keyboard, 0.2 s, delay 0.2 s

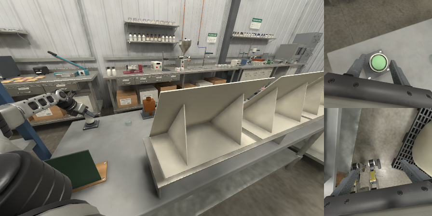R 430 140 33, 0 100 0, 80 0 -61, 110. L -474 363 592, 13 82 57, 98 0 -22, 60. Base. Camera 445, 0 47 88, 100 0 0

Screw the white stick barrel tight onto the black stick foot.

L> a1 w1 q16
